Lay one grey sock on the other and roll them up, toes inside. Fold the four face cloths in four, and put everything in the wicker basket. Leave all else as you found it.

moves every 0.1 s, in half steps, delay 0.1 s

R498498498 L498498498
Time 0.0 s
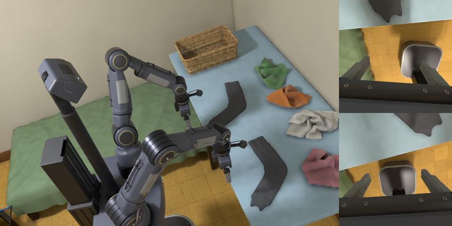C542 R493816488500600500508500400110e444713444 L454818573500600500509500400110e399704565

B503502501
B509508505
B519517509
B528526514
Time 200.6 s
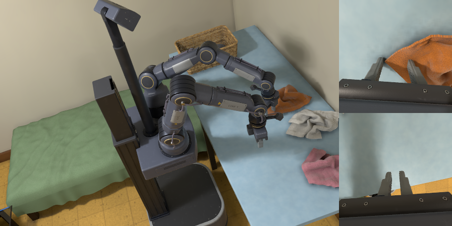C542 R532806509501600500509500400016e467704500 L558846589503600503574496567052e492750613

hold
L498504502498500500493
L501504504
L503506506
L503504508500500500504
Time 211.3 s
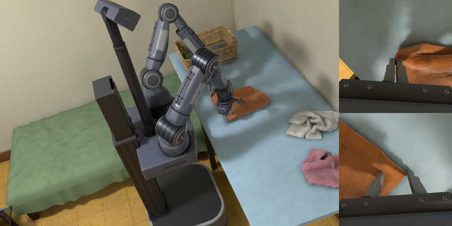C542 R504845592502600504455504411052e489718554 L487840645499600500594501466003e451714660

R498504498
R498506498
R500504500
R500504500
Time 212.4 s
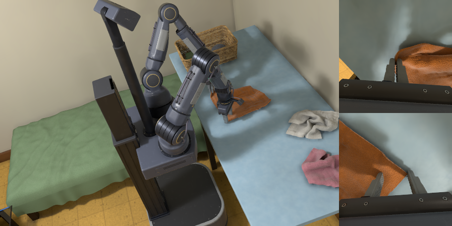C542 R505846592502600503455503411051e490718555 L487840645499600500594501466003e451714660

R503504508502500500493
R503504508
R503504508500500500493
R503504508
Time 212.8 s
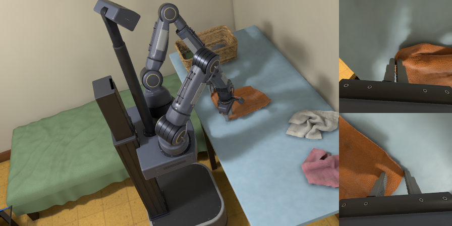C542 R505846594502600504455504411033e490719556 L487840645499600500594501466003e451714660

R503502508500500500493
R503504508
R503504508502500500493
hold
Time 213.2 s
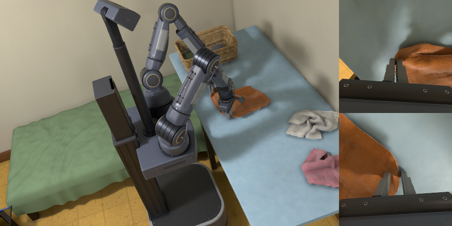C542 R507846596502600503455504411019e491720557 L487840645499600500594501466003e451714660

R498504502500500500493
R498504500
R498504498500500500496
hold
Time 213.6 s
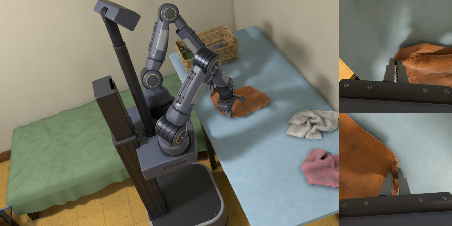C542 R507846597502600504454504411007e491720557 L487840645499600500594501466003e451714660

R497504496500500502497
hold
hold
R497492496498498500500 L500488498500502500500
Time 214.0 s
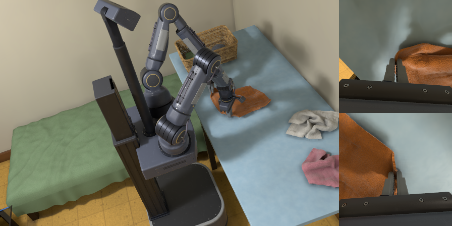C542 R507846597501600504454505411006e491720557 L487840645499600500594501466003e451714660

R497478496496498501500 L502478500500504498500
R496460497496500501504 L504464499500506498500
R495442495496500501500 L504454499500508500500
R497430490496498501500 L504442501500510500500
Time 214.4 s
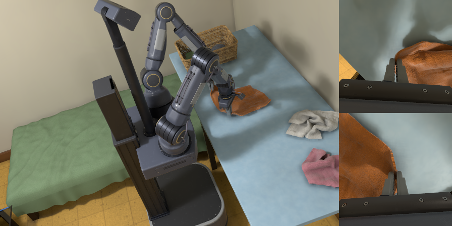C542 R507840597501600502455502411006e489718555 L488834645500600500593500463003e447712660

R498422486496500503500 L504434499500510500500
R496418486496500503500 L501430496500510500500
R496418484 L501428492500512500500
R495418480 L500426486500512500500
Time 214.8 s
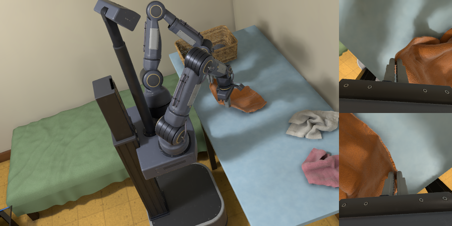C542 R506823594500600500455500411006e483710545 L489820645500600500590500456003e437707659

R493418477 L501426480500510500500
R490418473 L503426475500510500500
R490424471 L502430471500510500500
R490430469 L502432469500510500500
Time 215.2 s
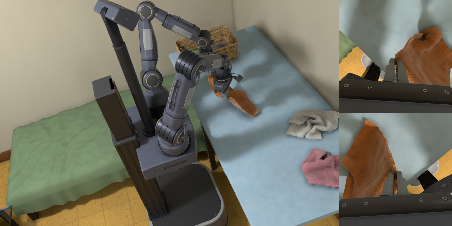C542 R505806589500600500455500411006e475704534 L490805640500600499586499449003e427703656

R489432465 L498436466500508500500
R485436460 L493440461
R480442454 L486444455
R475446445 L475444449
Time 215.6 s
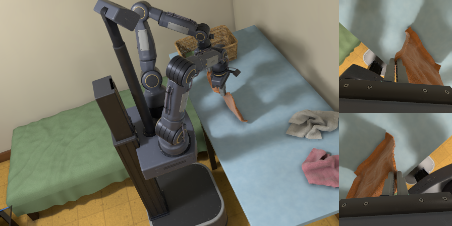C542 R502792582500600500455500411006e467700522 L489791633501600500584499446003e421702654

R472448439 L468448444
R470454441 L466454442
R473464447 L469462448
R478474458 L476472459
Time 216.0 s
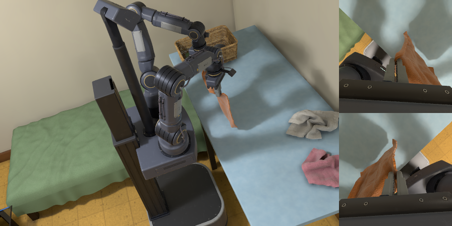C542 R497781570500600500455500411006e457699509 L483781621501600500584499446003e415701652

R484482470 L482482472
R492490485 L490492485
hold
R500500500
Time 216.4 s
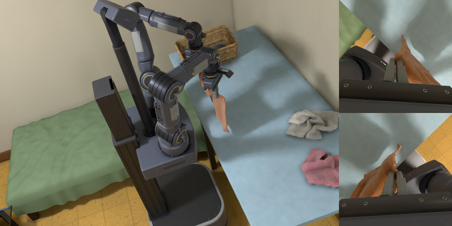C542 R494778564500600500455500411006e451700502 L480778616500600499584499446003e413700652

hold
hold
L498498500502502500500
hold
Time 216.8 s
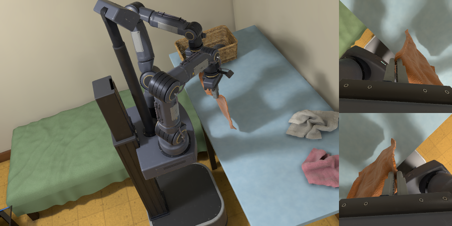C542 R494778565500600500455500411006e451700502 L480778616500600499584499446003e413700652

hold
L498500498500500500500
hold
hold
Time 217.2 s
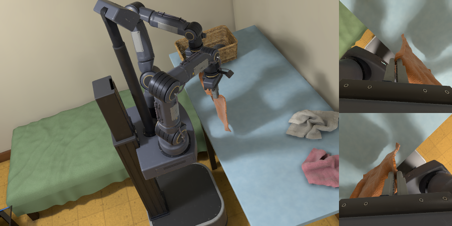C542 R494778565500600500455500411006e451700502 L480778616500600500584500445003e413700652

hold
hold
hold
hold
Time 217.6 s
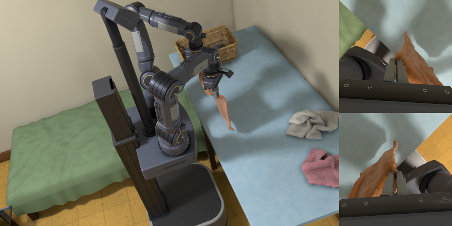C542 R494778565500600500455500411006e451700502 L480778616500600500584500445003e413700652

hold
hold
hold
hold
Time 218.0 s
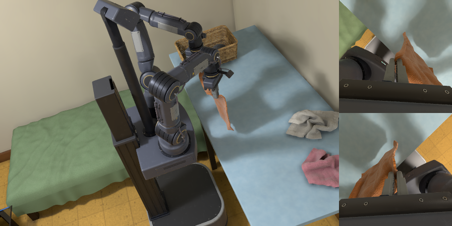C542 R494778565500600500455500411006e451700502 L480778616500600500584500445003e413700652

hold
hold
hold
hold
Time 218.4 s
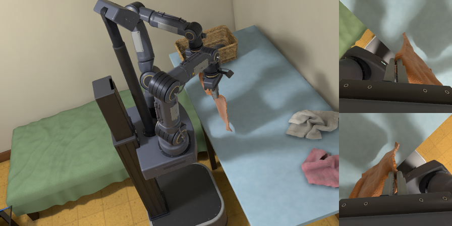C542 R494778565500600500455500411006e451700502 L480778616500600500584500445003e413700652

hold
hold
hold
hold
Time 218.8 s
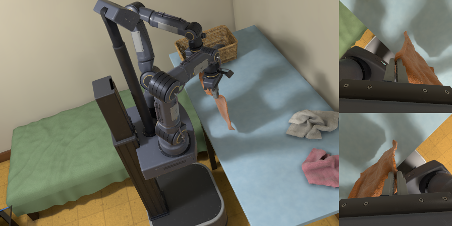C542 R494778565500600500455500411006e451700502 L480778616500600500584500445003e413700652

hold
hold
hold
hold
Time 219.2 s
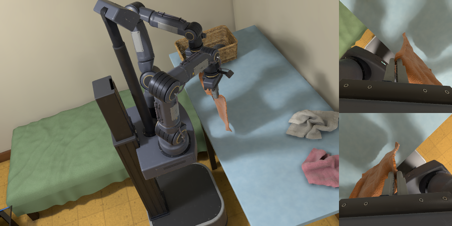C542 R494778565500600500455500411006e451700502 L480778616500600500584500445003e413700652

hold
hold
hold
hold
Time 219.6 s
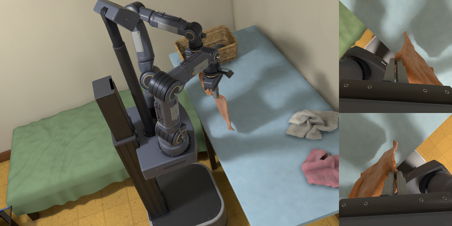C542 R494778565500600500455500411006e451700502 L480778616500600500584500445003e413700652

hold
hold
hold
hold
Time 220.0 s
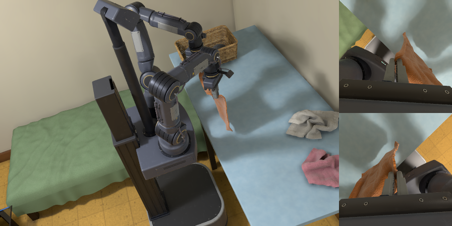C542 R494778565500600500455500411006e451700502 L480778616500600500584500445003e413700652

hold
hold
hold
hold
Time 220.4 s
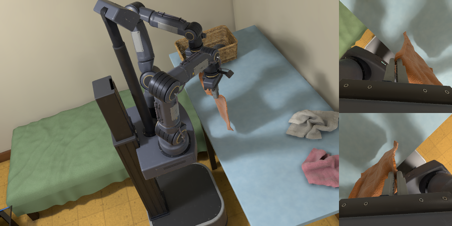C542 R494778565500600500455500411006e451700502 L480778616500600500584500445003e413700652

hold
hold
hold
hold
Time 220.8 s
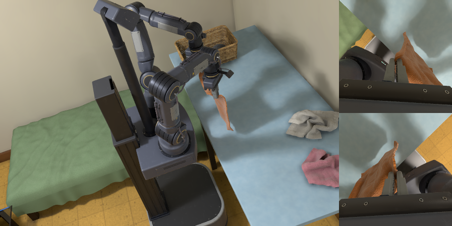C542 R494778565500600500455500411006e451700502 L480778616500600500584500445003e413700652

R485506496 L486506498
R473512491 L473514493
R462518489 L464520491
R466524490 L466526490
